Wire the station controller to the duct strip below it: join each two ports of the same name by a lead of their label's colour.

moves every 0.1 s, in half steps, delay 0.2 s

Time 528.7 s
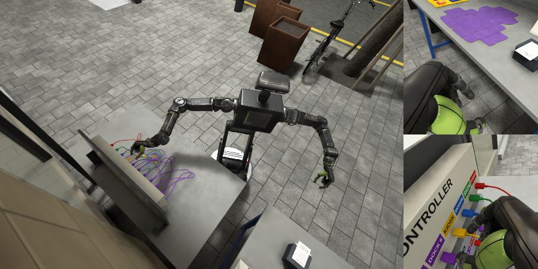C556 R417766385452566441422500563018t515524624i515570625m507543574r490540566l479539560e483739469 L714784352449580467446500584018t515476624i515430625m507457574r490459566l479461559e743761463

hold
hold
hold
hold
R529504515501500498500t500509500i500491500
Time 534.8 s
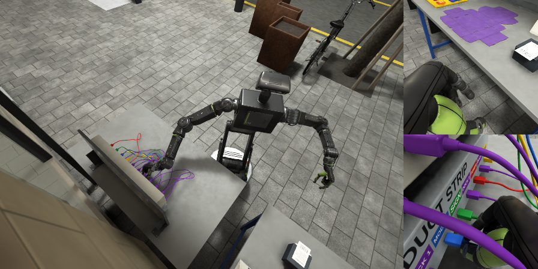C556 R426815370462580454423500564000t514537625i516557626m506544575r490540566l478539559e493762444 L714784352449580467446500584018t515476624i515430625m507457574r490459566l479461559e743760463

R494498479i500497500
Rt503501499
R495500481t504501500i501495499
Rt505501500i501494498
R497502488t507502500i501492498
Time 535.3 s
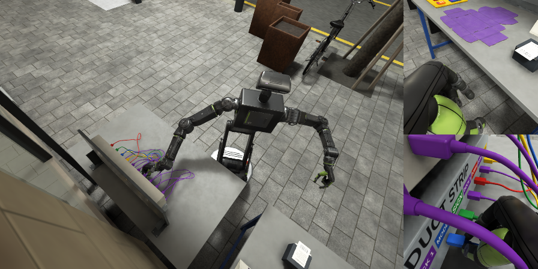C556 R425814369462580454423500564000t511537624i515560627m506544575r490540566l478539559e495762441 L714784353449580467446500584018t515476624i515430625m507457574r490459566l479461559e743760463

Rt510502500i502491497
R497502490t511496500i501495497
R499500496t512485500i501506497
R501496502t512483499i500508496
Rt508486499i500508497
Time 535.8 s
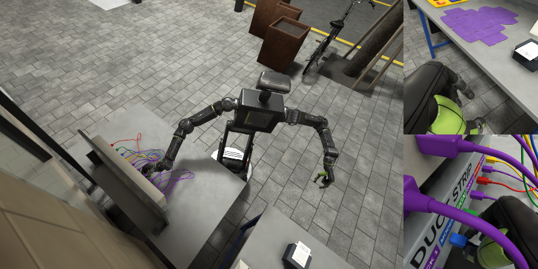C556 R425814368462580454423500564005t515533624i516562626m506544575r490540566l478539559e494762442 L714784353449580467446500584018t515476624i515430625m507457574r490459566l479461559e743760463

R504496507t497496500i499506500
R518484522t494501501i499503502
R534468542t494503501
R550462563500498500500
R563464578502496499500e463444593
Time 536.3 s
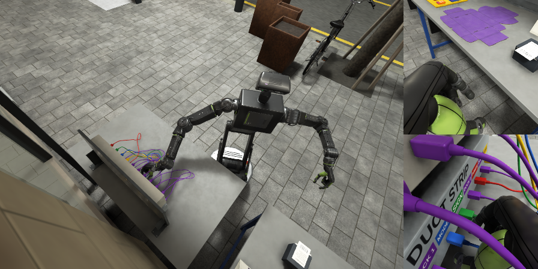C556 R429811372462580454423500564020t516522624i515571625m506544574r490540566l478539559e491760449 L714784352449580467446500584018t515476624i515430625m507457574r490459566l479461559e743761463

R569462585503490497500
R569458585507486494500
R571450578509480493500
R577444568511478493500
R585442551512476492500
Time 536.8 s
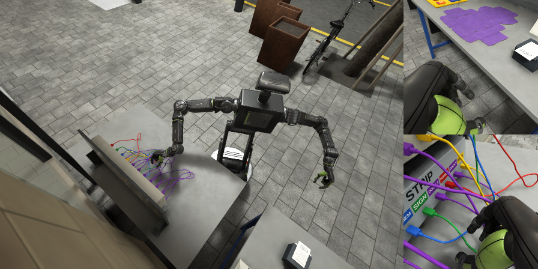C556 R446800392468582453417499555019t516523624i515570625m506544574r490540566l478539559e483739473 L713784352449580467446500584018t515476624i515430625m507457574r490459566l479461559e743761463

R589442538512476492500
R593442522511476493500
R596442511511476495500
R598444502511476495500
R596446496511478495500
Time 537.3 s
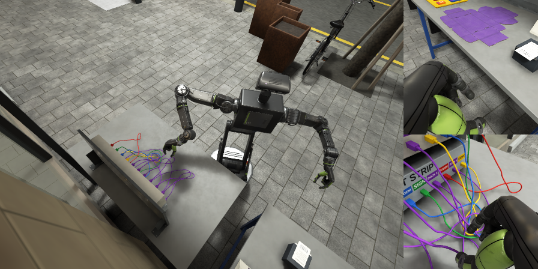C556 R471786401482588456407499536019t516523624i515570625m506544574r490540566l478539559e485720482 L714784352449580467446500584018t515476624i515430625m507457574r490459566l479461559e743761463

R590450490512478497500
R586454487510478497500
R577458487510480497500
R567462488508484498500
R549474491506488498500
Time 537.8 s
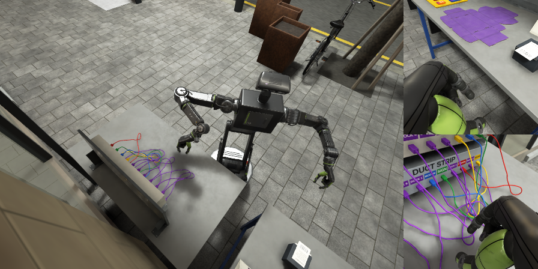C556 R495773400493592462402499518019t516523624i515570625m506544574r490540566l478539559e483729477 L714784352449580467446500584018t515476624i515430625m507457574r490459566l479461559e743761463

R529484494504492499500
R520490497e500508477
R520490497502496499500e499490480
R520488497502494499500e497478482
R516490498502494499500e500480485
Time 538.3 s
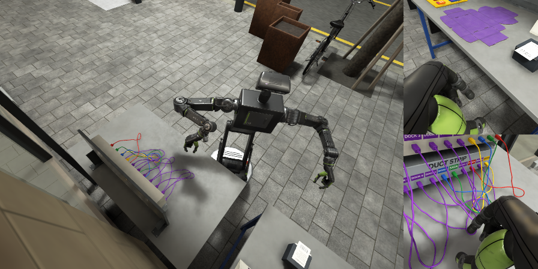C556 R504769398496594465401500511019t516523624i515570625m506544574r490540566l478539559e483737469 L714784352449580467446500584018t515476624i515430625m507457574r490459566l479461559e743760463

Re500486492
hold
hold
hold
hold
R500498500
